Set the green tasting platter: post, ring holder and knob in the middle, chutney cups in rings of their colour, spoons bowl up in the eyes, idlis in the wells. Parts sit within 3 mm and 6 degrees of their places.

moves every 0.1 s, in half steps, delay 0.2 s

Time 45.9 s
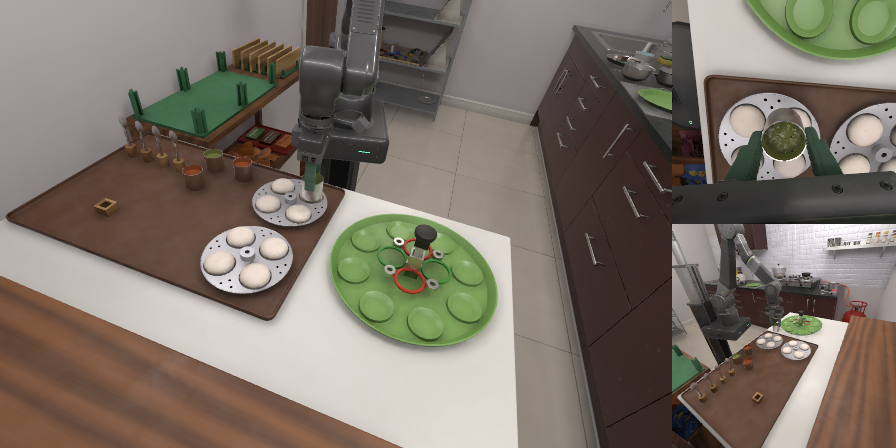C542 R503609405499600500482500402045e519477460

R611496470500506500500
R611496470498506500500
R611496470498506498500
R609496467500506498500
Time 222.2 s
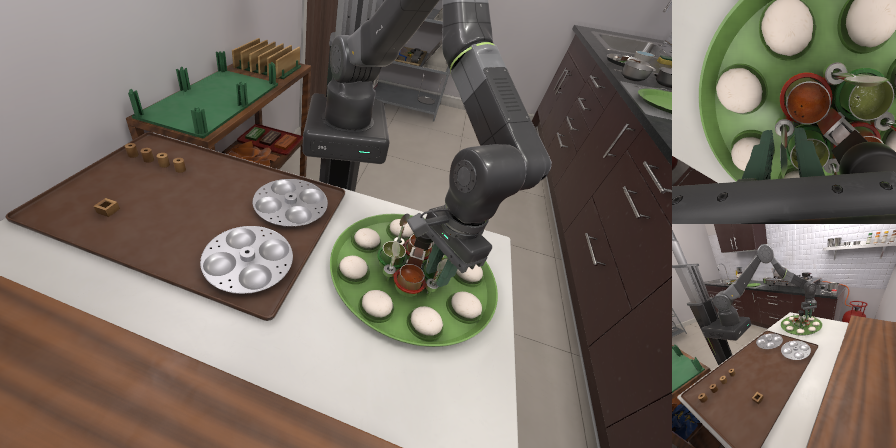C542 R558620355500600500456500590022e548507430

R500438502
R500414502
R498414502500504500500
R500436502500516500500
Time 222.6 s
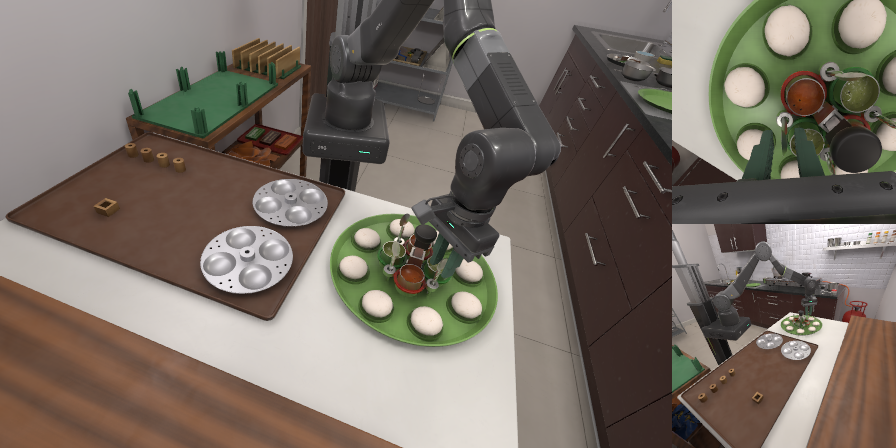C542 R559609355500600500456500590022e547502433

R500464504500530500500
R503480508500538500500
R505480512500538500500
R507484517500538500500
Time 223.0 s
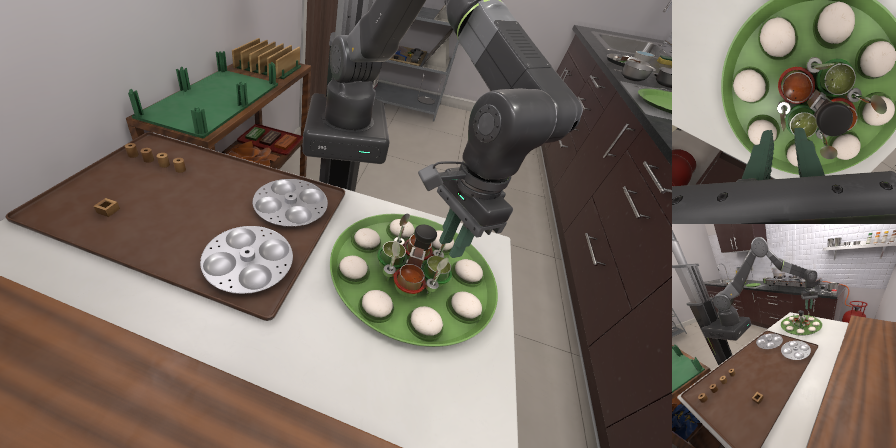C542 R559600356500600500474500597022e546498437

R506488519500538500500
R508490521500538500500
R510492521500538500500
R510494521500538500500
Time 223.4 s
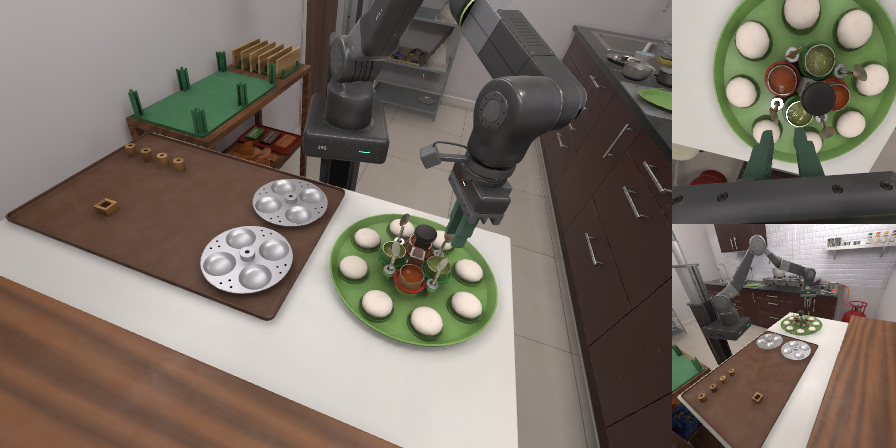C542 R561597359500600500503500600022e546495440

R508498521500538500500
R506500521500538500500
R508502521500538500500
R508504521500538500500
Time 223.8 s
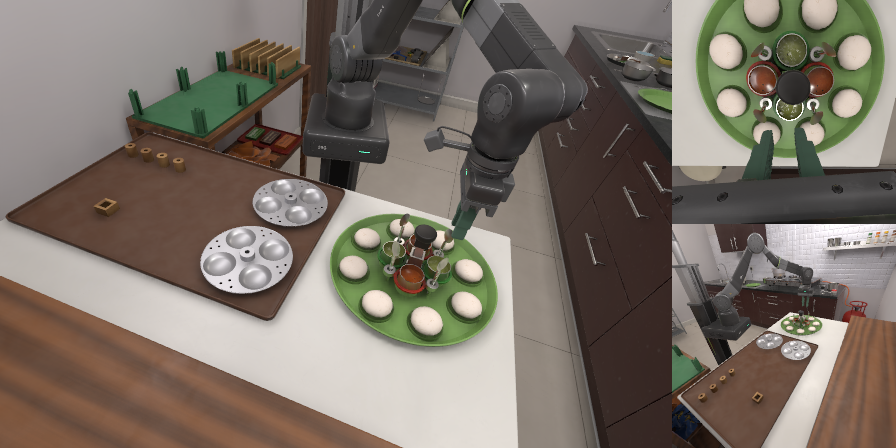C542 R563597363500600500531500595022e547493443

R506506521500538500500
R504508520500538500500
R504510520500538500500
R504510520500538500500
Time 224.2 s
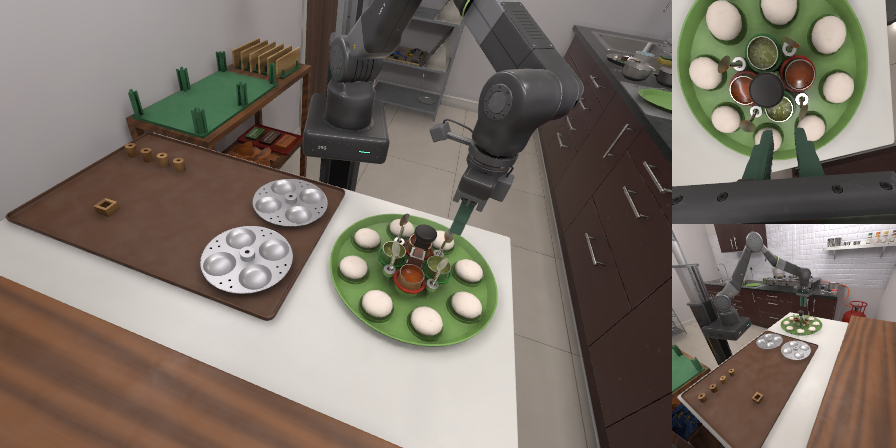C542 R564598368500600500557500582022e548491445

R502510518500538498500
R501512516500538498500
R499514516500538500500
R499514516500536500500
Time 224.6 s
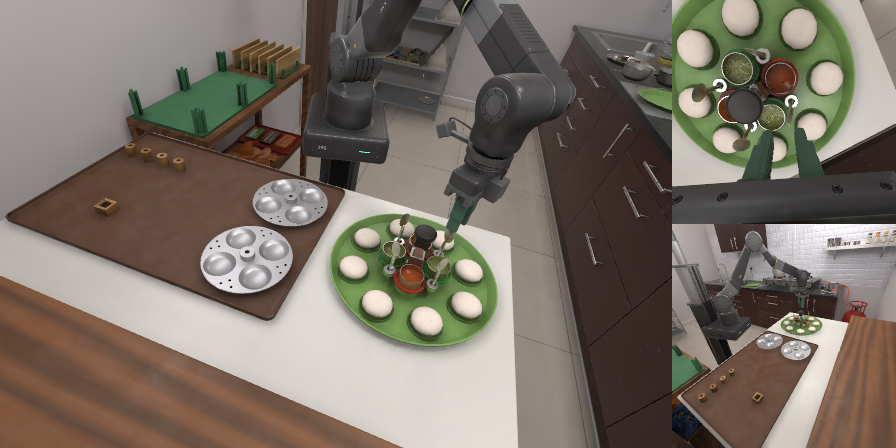C542 R565601371500600500578500563022e548491446

R497514514500532500500
R497508508500520500500
hold
hold
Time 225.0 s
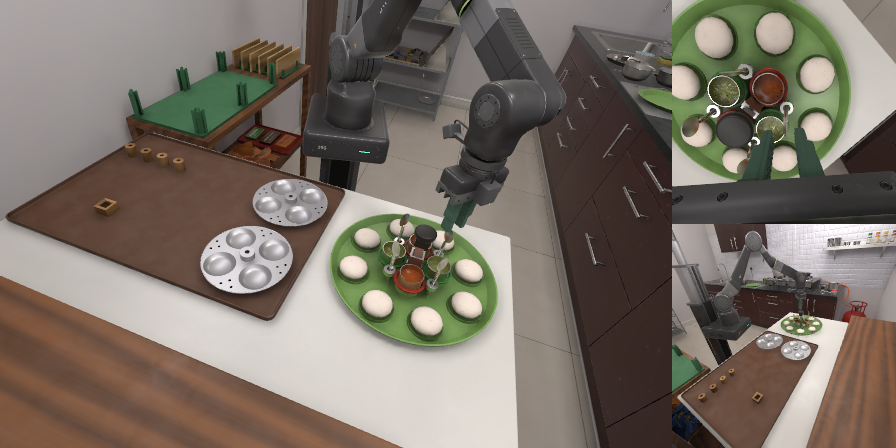C542 R565604373500600500590500544022e549491447

R500522502510500499500
R502546502516500497500
R502562502512500497500
R499560508
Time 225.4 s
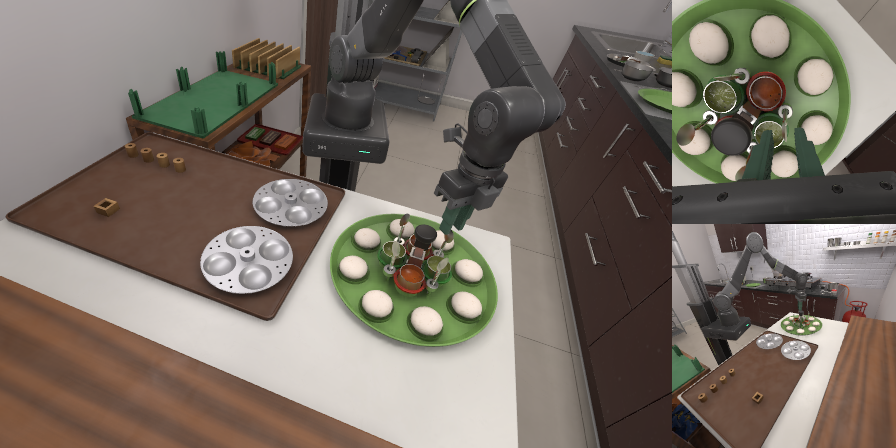C542 R565609374500600507590497543022e550495442

R497546508
R499528506500500500500
R500512502
R498504502
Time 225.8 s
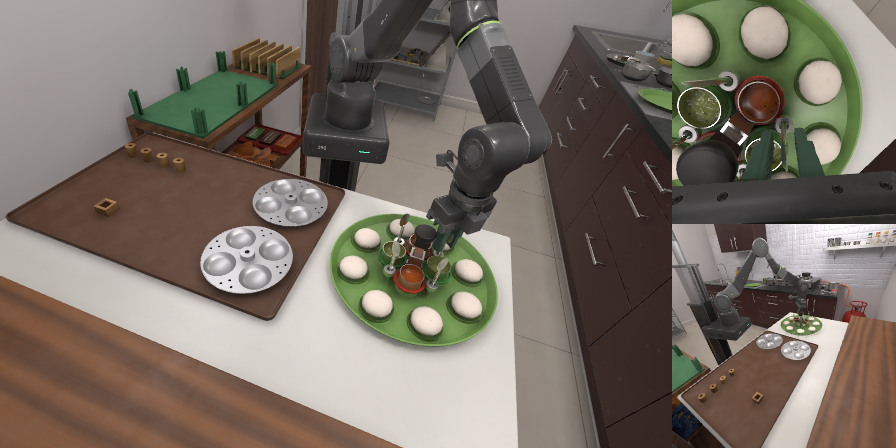C542 R565619374501600509590495543022e552499438

hold
hold
R500498502500500500478
hold
hold
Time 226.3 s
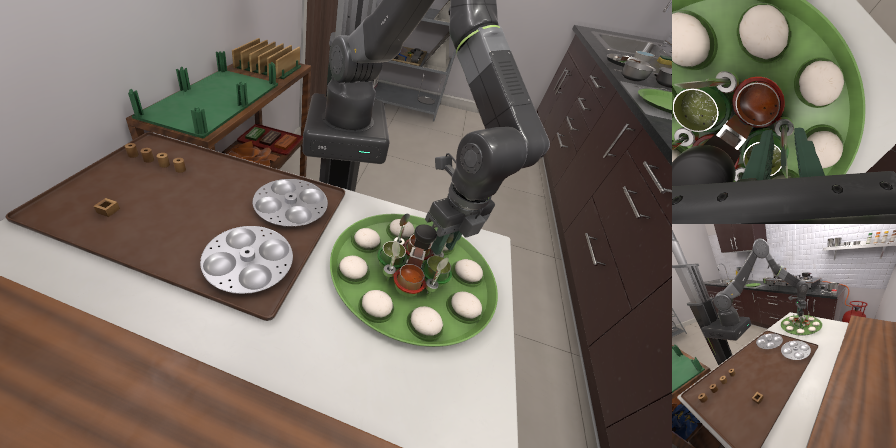C542 R565620375501600509590495543022e552500437

hold
hold
hold
hold
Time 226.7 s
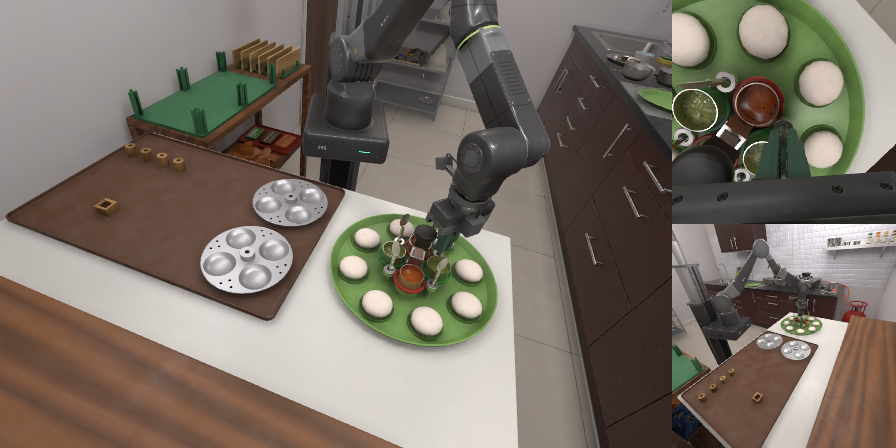C542 R566620375501600509590495543005e552500437

hold
R498496502496500500500
R498496504494500499500
R500496504492500501500
R500496504492500501500
R500496504492500501500
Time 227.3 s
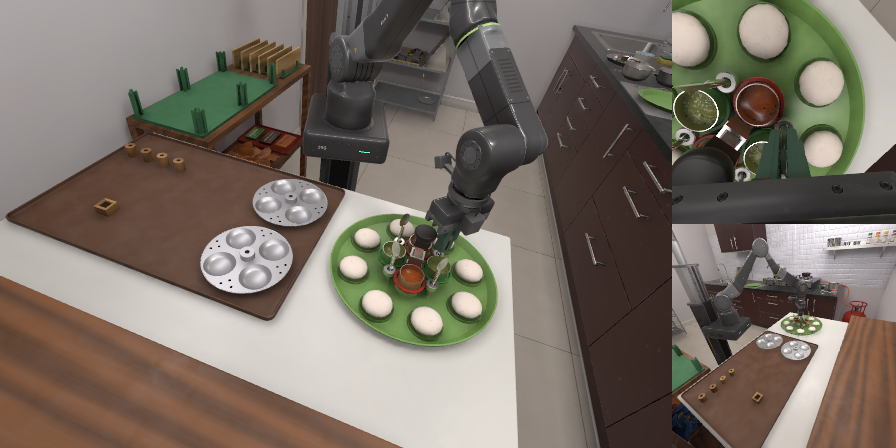C542 R565620375501600505590497543005e552498439

R498498504492500501500
R498500504
R498500502
hold
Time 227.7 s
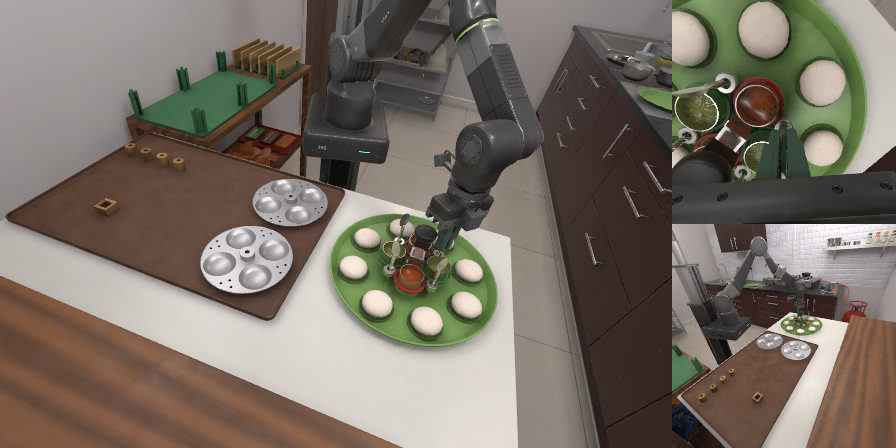C542 R565620375500600500590500543005e552497441

R500500502
hold
hold
hold
R498498502500500500517
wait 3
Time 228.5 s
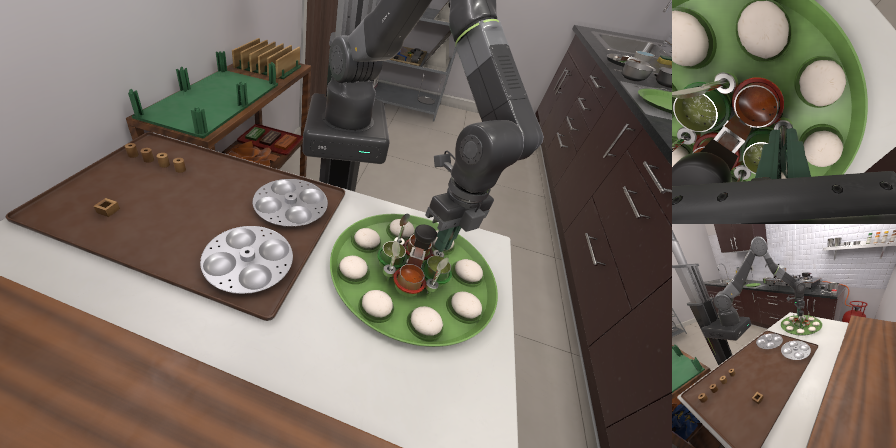C542 R566620375500600500590500543005e552497441

hold
hold
hold
hold
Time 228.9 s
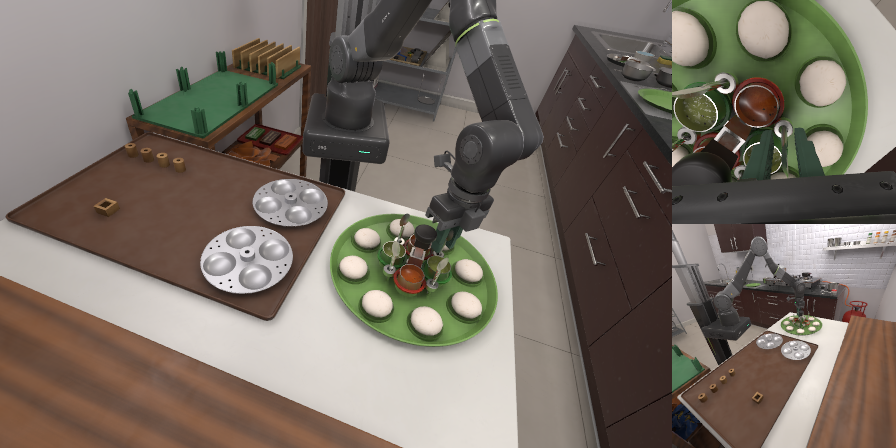C542 R566620375500600500590500543022e552497441

hold
R498474502
R498446502
R500418502
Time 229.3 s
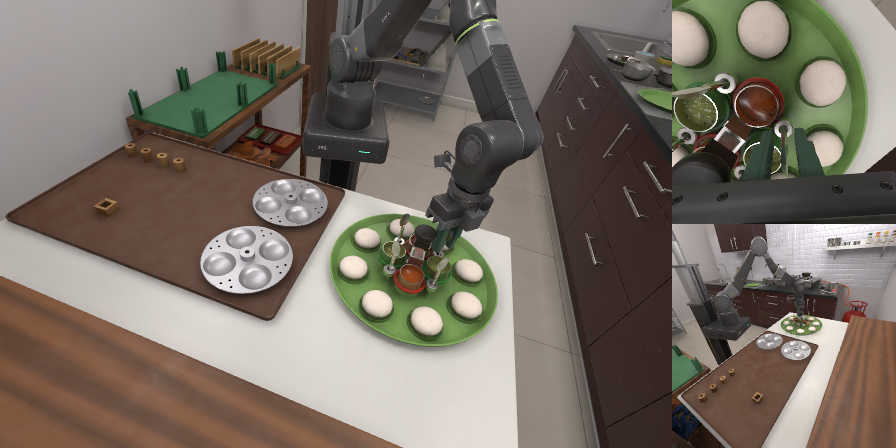C542 R566618375500600501590500543022e552496441

R500402502500500500540
R498394502500500500540
R492398501500500500540
R476410500500500500540
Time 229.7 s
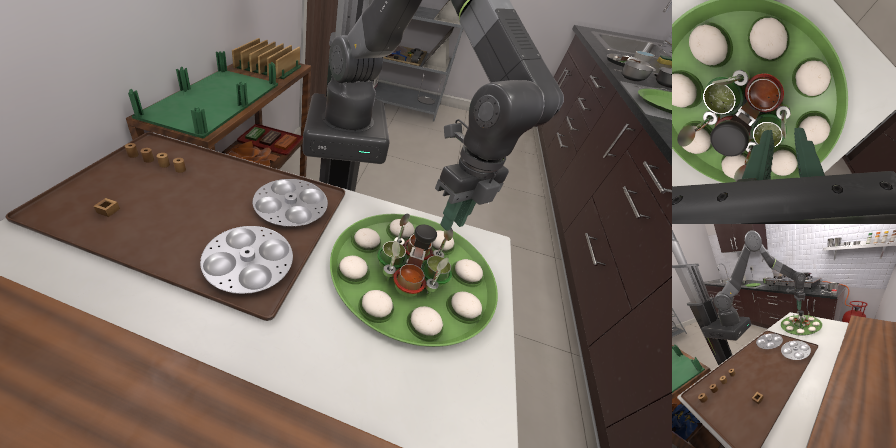C542 R566599375500600500590500543022e548488450

R458428498500500500540
R442452499500500500540
R436472498500500500540
R448484499500500500540
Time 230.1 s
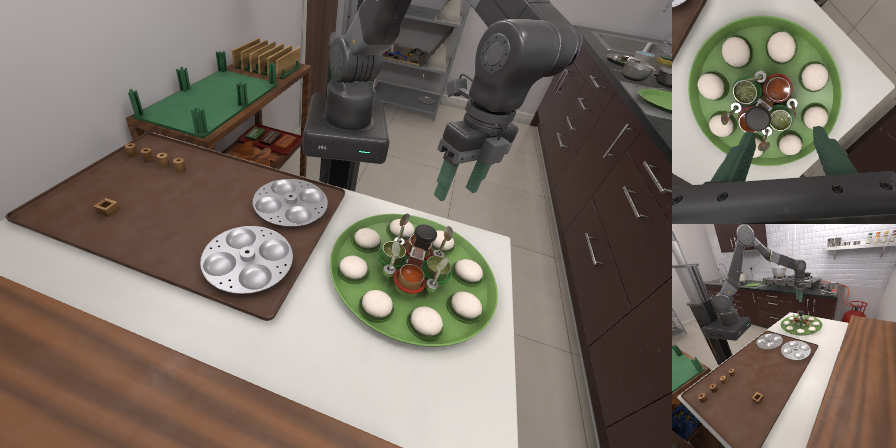C542 R558583375500600500590500543062e541483456

R464490501500500500540
R482494502500500500531
hold
R500498502
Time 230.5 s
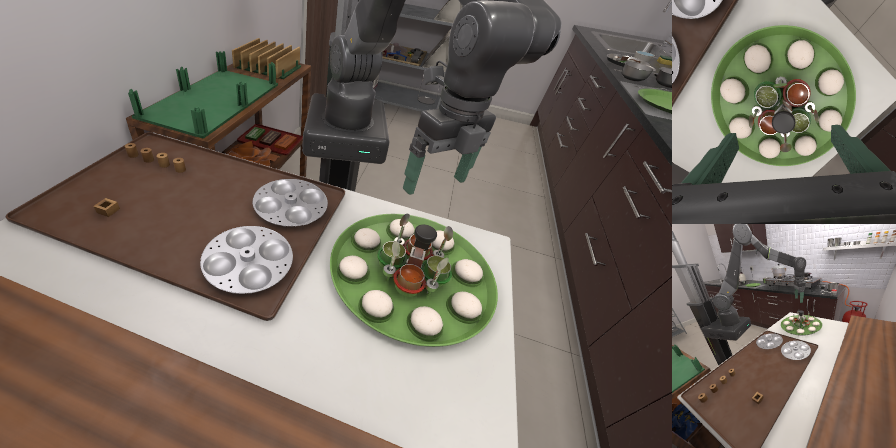C542 R549581374500600500590500543102e538481457

hold
hold
hold
hold
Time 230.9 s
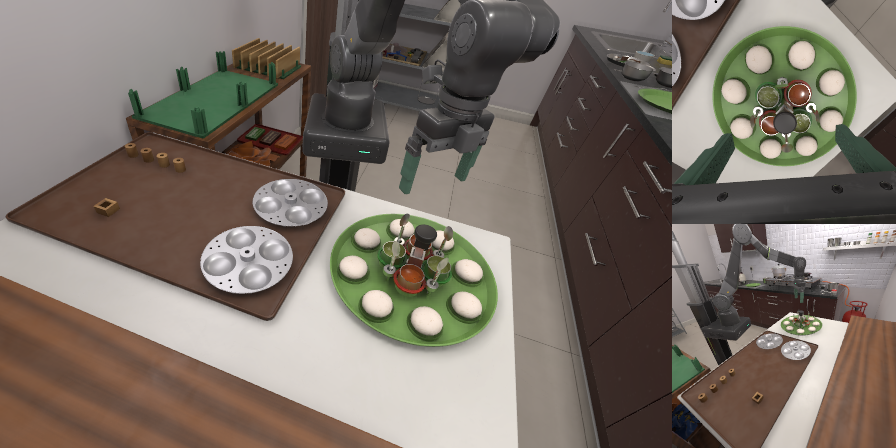C542 R549581374500600500590500543110e538481457

hold
hold
hold
hold
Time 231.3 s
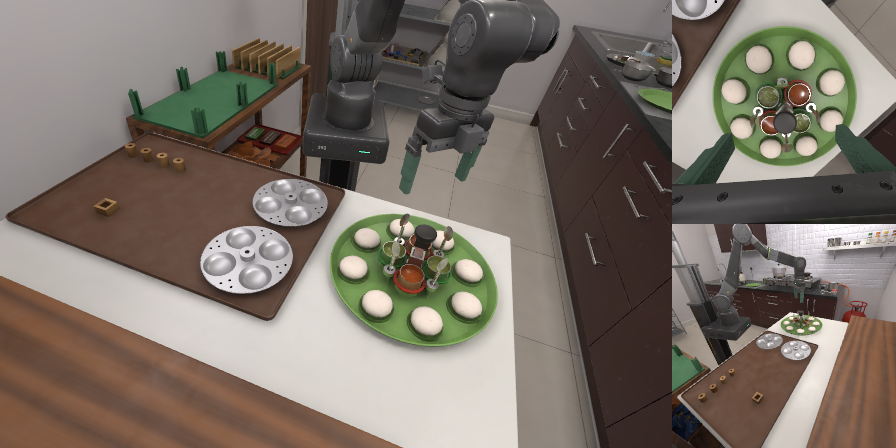C542 R549581374500600500590500543110e538481457

hold
hold
hold
hold
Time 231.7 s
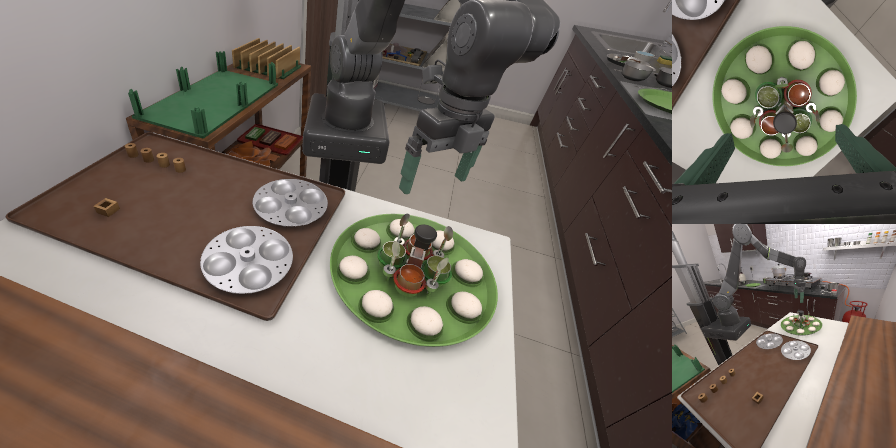C542 R549581374500600500590500543110e538481457

done
